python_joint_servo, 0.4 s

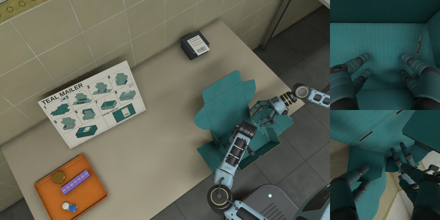R joints 36 51 -44 97 110 -57 -126, 503 -108 89, 15 85 -50, -84 37 39, 57, tips 18 -37 131, 19 37 131, -19 37 131, -19 -39 131. L joints 70 23 -83 90 72 -89 -27, 468 48 17, 0 0 -100, 5 100 0, 56, tips 19 36 131, 19 -36 131, -19 -37 131, -19 38 131. Torso joints 629. Base. Camera 344 539 1331, 33 -23 -92, -58 -81 -1
right.servo_j([0.635, 0.883, -0.767, 1.686, 1.920, -0.991, -2.206])
right.gripper.move(0.057)
right.move_thumb(0.018, -0.037, 0.131)
right.move_index(0.019, 0.037, 0.131)
right.move_middle(-0.019, 0.037, 0.131)
right.move_ring(-0.019, -0.039, 0.131)
left.servo_j([1.230, 0.396, -1.452, 1.564, 1.254, -1.549, -0.468])
left.gripper.move(0.056)
left.move_thumb(0.019, 0.036, 0.131)
left.move_index(0.019, -0.036, 0.131)
left.move_middle(-0.019, -0.037, 0.131)
left.move_ring(-0.019, 0.038, 0.131)
torso.move(0.629)
base.move(0.000, 0.000, 0.000)

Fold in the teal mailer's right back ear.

right.servo_j([0.652, 0.719, -0.821, 1.582, 1.806, -0.915, -2.320])
right.gripper.move(0.058)
right.move_thumb(0.018, -0.037, 0.132)
right.move_middle(-0.019, 0.038, 0.131)
right.move_ring(-0.019, -0.034, 0.130)
left.servo_j([1.213, 0.396, -1.463, 1.554, 1.243, -1.528, -0.471])
left.gripper.move(0.065)
left.move_thumb(0.019, 0.036, 0.132)
left.move_index(0.019, -0.044, 0.132)
left.move_middle(-0.019, -0.035, 0.132)
left.move_ring(-0.019, 0.037, 0.131)
torso.move(0.628)
